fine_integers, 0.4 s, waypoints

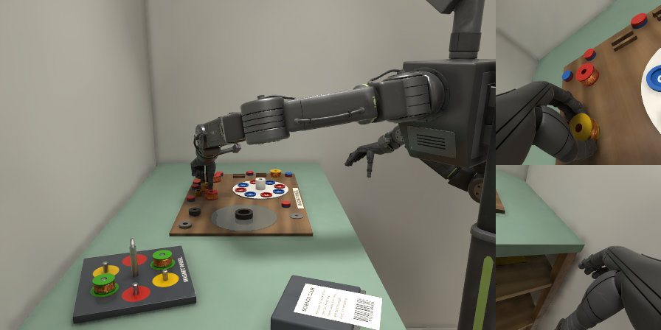R 430 -146 13, 20 29 -93, 98 -5 20, 81, tips 13 -10 103, 18 89 104, 3 90 105, -11 90 102, -24 88 86. L 597 380 26, 0 0 -100, -95 32 0, 30, tips 13 -18 104, 20 -59 105, 5 -61 105, -8 -34 55, -18 -33 50. Base. Camera -411 1044 430, 75 -61 -27, -63 -77 -1
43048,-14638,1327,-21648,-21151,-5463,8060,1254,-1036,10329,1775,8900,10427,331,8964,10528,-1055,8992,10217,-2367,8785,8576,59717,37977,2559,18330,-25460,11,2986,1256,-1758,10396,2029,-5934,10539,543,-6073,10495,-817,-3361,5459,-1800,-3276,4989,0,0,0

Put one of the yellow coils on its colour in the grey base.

43050,-14637,1325,-21648,-21152,-5470,8060,1252,-1034,10329,1776,8898,10428,330,8961,10529,-1056,8989,10218,-2367,8783,8577,59048,39085,5912,18788,-25161,121,1300,1565,-4494,9573,1874,-4500,10110,458,-4750,9987,-816,-3365,5139,-1691,-3284,4677,2,3,-3
